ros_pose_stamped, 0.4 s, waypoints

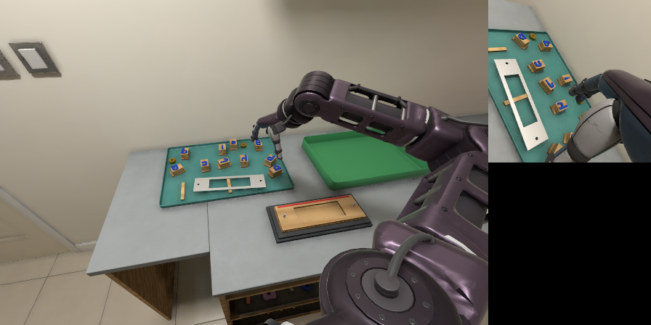R 417 -356 243, 0 0 -100, 100 0 0, 81, tips 13 -11 103, 20 89 104, 5 90 105, -9 33 56, -18 33 50. Base. Head -37 43. Camera 116 -53 579, 58 -44 -68, -60 -80 0
pose: {position: {x: 0.4167, y: -0.3555, z: 0.2428}, orientation: {x: -0.707, y: -0.707, z: 0.000, w: 0.001}}
gripper: {position: 0.0806}
thumb: {thumb_x: 0.0127, thumb_y: -0.0106, thumb_z: 0.1032}
index: {index_x: 0.0197, index_y: 0.0889, index_z: 0.1043}
middle: {middle_x: 0.0055, middle_y: 0.0896, middle_z: 0.1053}
ring: {ring_x: -0.0086, ring_y: 0.0332, ring_z: 0.0561}
little: {little_x: -0.0179, little_y: 0.0329, little_z: 0.0501}
base: {forward: 0.0000, left: 0.0000, turn_left: 0.000}
head: {pan: -0.649, tilt: 0.751}

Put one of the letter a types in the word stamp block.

pose: {position: {x: 0.3986, y: -0.3794, z: 0.2528}, orientation: {x: -0.648, y: -0.760, z: 0.011, w: -0.040}}
gripper: {position: 0.0668}
thumb: {thumb_x: 0.0127, thumb_y: 0.0014, thumb_z: 0.1042}
index: {index_x: 0.0197, index_y: 0.0739, index_z: 0.1053}
middle: {middle_x: 0.0055, middle_y: 0.0776, middle_z: 0.1053}
ring: {ring_x: -0.0086, ring_y: 0.0333, ring_z: 0.0558}
little: {little_x: -0.0177, little_y: 0.0323, little_z: 0.0506}
base: {forward: -0.0001, left: 0.0002, turn_left: 0.000}
